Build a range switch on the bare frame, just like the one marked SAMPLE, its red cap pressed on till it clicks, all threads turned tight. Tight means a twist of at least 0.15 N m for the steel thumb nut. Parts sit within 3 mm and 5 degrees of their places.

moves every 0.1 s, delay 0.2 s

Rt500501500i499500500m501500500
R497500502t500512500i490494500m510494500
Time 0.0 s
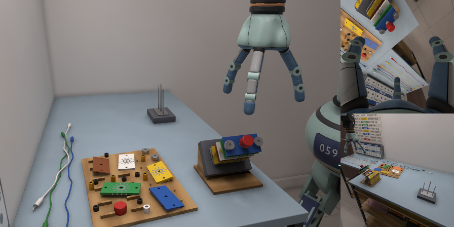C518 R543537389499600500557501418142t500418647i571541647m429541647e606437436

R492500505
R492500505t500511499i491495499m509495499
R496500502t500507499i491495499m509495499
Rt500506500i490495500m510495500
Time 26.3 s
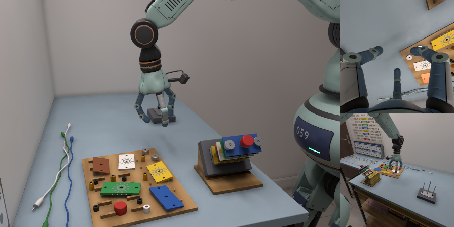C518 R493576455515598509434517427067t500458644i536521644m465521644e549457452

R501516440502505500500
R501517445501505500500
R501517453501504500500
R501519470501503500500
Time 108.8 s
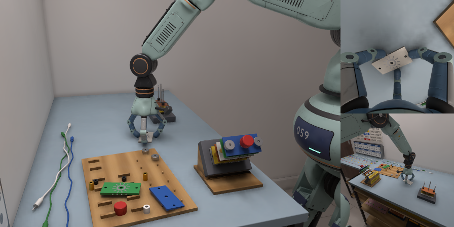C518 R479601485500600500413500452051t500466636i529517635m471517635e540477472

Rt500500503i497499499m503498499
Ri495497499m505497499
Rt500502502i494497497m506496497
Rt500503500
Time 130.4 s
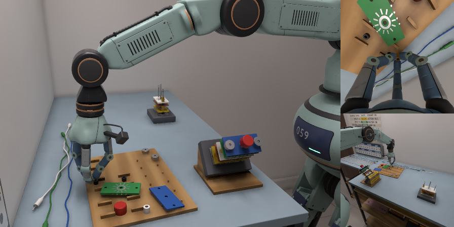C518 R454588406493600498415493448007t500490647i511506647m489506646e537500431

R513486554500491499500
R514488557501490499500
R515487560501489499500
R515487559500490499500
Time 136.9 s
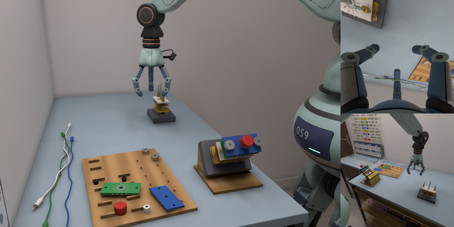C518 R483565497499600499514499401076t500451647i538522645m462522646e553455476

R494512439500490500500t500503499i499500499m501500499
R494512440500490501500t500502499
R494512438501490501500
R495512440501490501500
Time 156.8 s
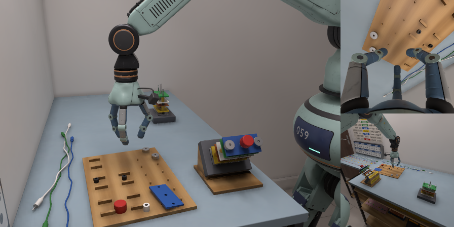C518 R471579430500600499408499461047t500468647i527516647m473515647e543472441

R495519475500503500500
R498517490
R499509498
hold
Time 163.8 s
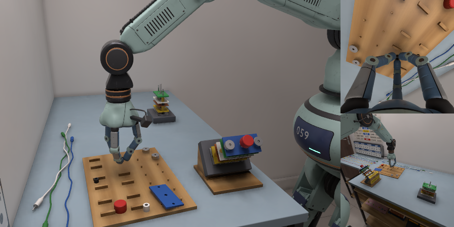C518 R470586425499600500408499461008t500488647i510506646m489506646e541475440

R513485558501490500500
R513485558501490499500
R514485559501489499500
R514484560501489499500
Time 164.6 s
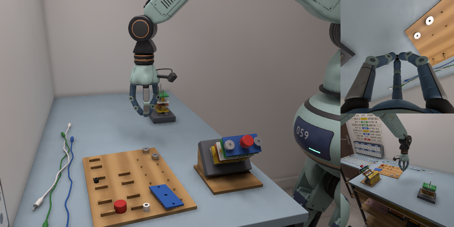C518 R481572477500600501425500434008t500488647i510506646m489506646e550457466

R513485558501490500500
R514484559501490500500
R513485558501490499500
R511487552501490499500
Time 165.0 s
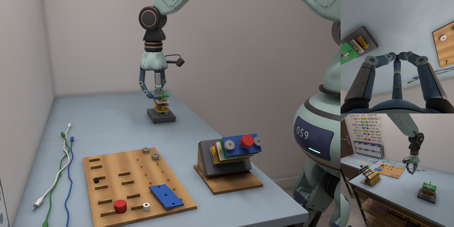C518 R487565503500600502437501422008t500488646i511506646m489506646e555453479

R510490545501492500500
R507500531501495500500
R504509517500497500500
R501508507
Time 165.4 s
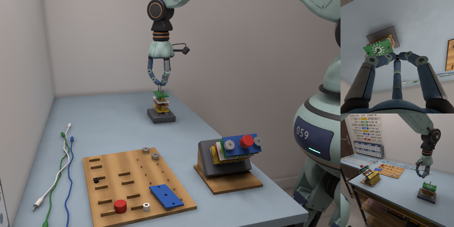C518 R493559528500600502450502414008t500488646i511506646m489506646e559454491

hold
R500501499501500500500
hold
R500500500
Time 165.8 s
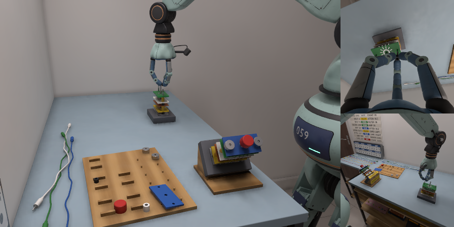C518 R493562531500600502451502413008t500488646i511506646m489506646e558455492

hold
R499503500499500499500
R499506500497500498500i496499499m504499499
R499508501
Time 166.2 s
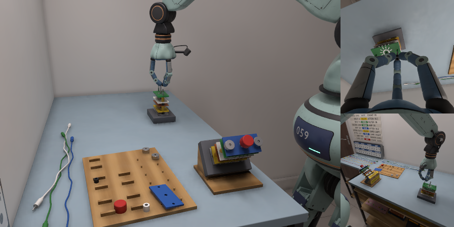C518 R493562531500600503451502413008t500488646i511506646m489506646e558455492

R499508501498500500500
R500511500t500502499
R500513500
R500513500m503498498
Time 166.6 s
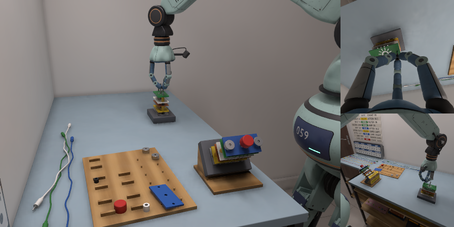C518 R493565531502600499451500413008t500488646i511507647m490507647e556459494

R500512499
R500508500
hold
hold
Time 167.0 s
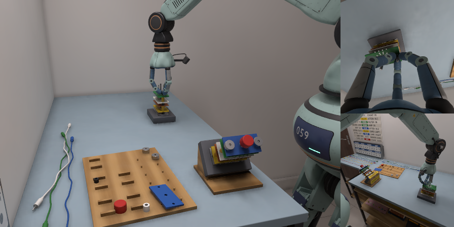C518 R493571531502600499452500413008t500488646i510507647m490507646e555462495

hold
Rt500502499i497498498m502498499
Rt500501500i499499500m501499500
Rt500499500i501501500m499501500
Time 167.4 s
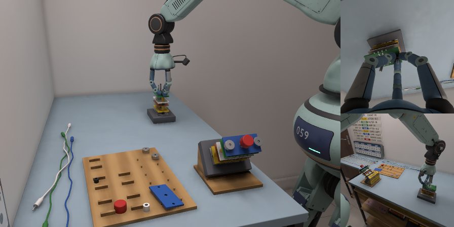C518 R493571531502600499452500413008t500488646i510507647m490507646e555462495

Rt500497500i503502500m497502500
Rt500496500i504502500m497502500
Ri503502500
hold
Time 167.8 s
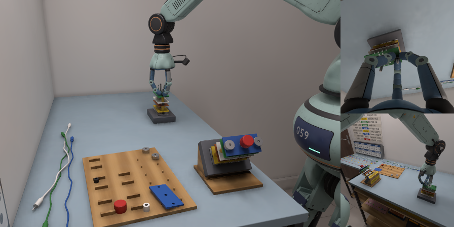C518 R493571531502600499452500413011t500487646i512507647m488507647e555462495

Rt500499500
Ri501500500m499500500
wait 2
R500488500t500489500i510505500m490506500
R499476498t500485500i513507500m487508500
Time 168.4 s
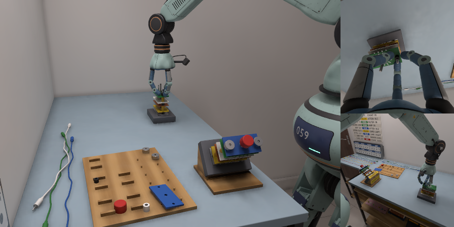C518 R493571531502600499452500413018t500483647i515509647m486508647e555462495

R496473487500502500500m488507500
R491476474500504500500
R485490459500507500500
R481504447500509501500
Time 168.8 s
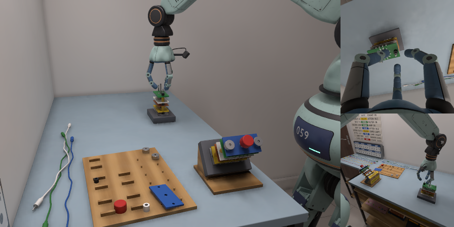C518 R492563529501600499450500413042t500470647i525514647m475515647e557457492

R480511443500510501500
R480511443499510501500
R480512442499510501500
R479512441499510501500
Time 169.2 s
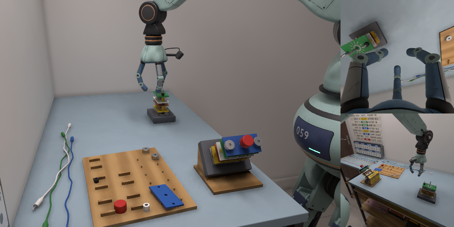C518 R485563508500600499440500420048t500468647i528516647m473516647e554455481

R480512443499510501500
R479512443500510502500
R480512444500510502500
R480511442499510502500
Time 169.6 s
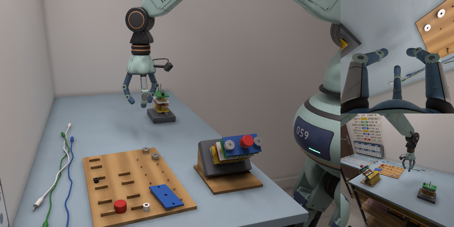C518 R476568482499600499428498430048t500468647i528516647m472516647e549459469

R480511443499510501500
R480512442499510501500
R479513442499510502500
R479512443499510502500
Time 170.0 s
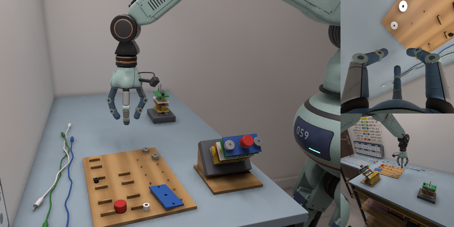C518 R467573457497600499418497442048t500468647i528516647m472516647e544466457

R479512442498510502500
R480512444498510502500
R482513449499509502500
R485514458499507501500
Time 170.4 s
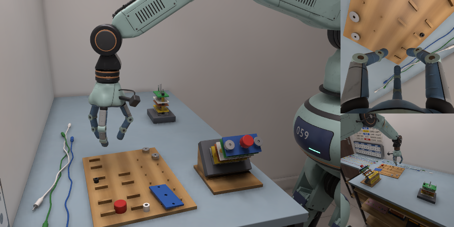C518 R457579428494600498410494458048t500468647i528516647m472516647e538483441

R490517472499504501500
R495518488499502501500
R498512496
hold
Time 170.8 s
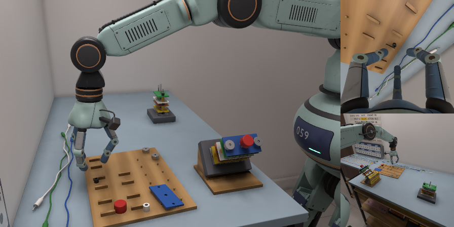C518 R452585413493600498406493466048t500468647i528516647m472516647e537497434

hold
hold
R500508501
R500515500
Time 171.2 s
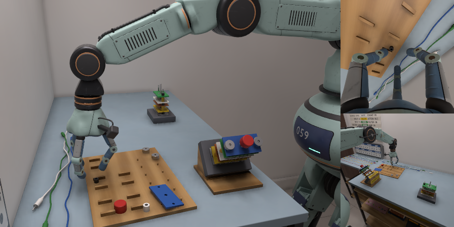C518 R451588412492600498406492467048t500468647i528516647m472516647e536500434

R500517500
R500514500
R500508500
hold
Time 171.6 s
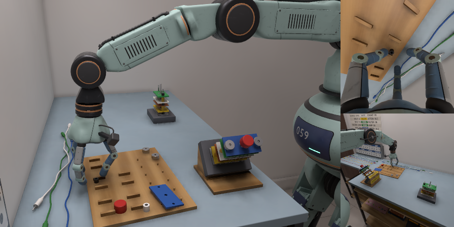C518 R451593412493600498406492467048t500468647i528516647m472516647e536504434

R500500500
hold
Rt500506500i494497500m505497500
Rt500512500i489493500m510494500
Rt500512500i489493500m510494500
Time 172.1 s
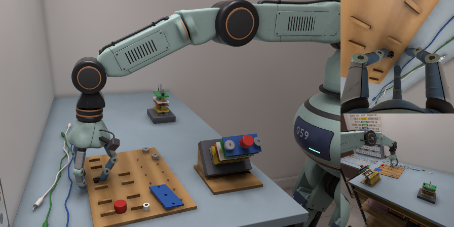C518 R451595412492600498406492467048t500468647i528516647m473516647e536506434

Rt500512500i488493499m511493500
Rt500502499i496498498m502498499
Rt500503499i496498498m504498498
Rt500501500i499500500m501499500
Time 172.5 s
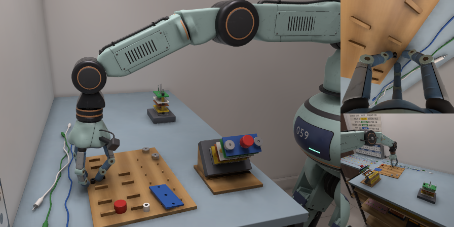C518 R451595412492600498406492467023t500481647i517509647m482510647e536505434

Rt500503500i497499500m504498500
Rm503498500
Rt500503500i497498500m503498500
Rt500501499i498499499m502499499
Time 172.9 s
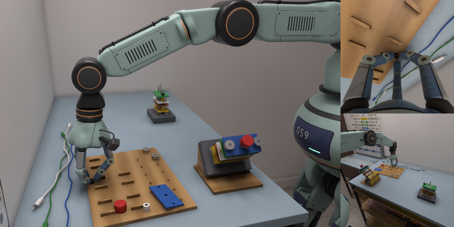C518 R451595412492600498406492467015t500484646i513508646m486508646e536505434

Rt500501499
Rt500501500i499499500
Ri499499500m501499500
hold
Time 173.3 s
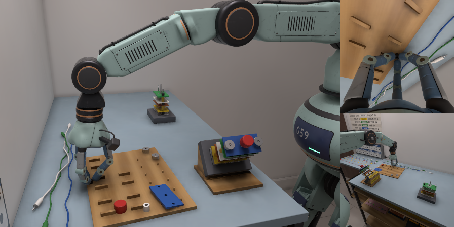C518 R451595412492600498406492467010t500486645i511506645m489506646e536505434

hold
Rt500501500m501500500
Ri499499500m501500500
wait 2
Ri500500499
Rt500499500i501501500m499501500
Rt500497500i503502500m497502500
hold
Rm498501500
R500499500t500498500i502501500m498501500
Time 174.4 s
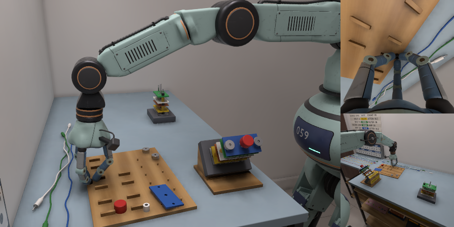C518 R451595412492600498406492467011t500486646i511507646m488507646e536505434

R500493500500502500500i502501501m498501501
R500487500500505500500
R500486500500510500500
R500490500499515500500i501500500
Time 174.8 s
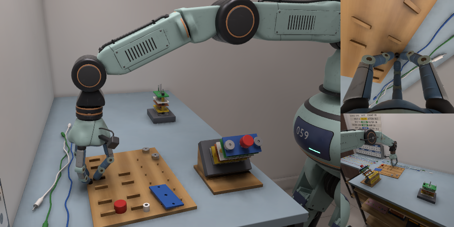C518 R451593412492600498405492469016t500483646i514508646m486508646e536504434

R500492499499515499500
R500494500499512499500
R499497500499507500500
hold
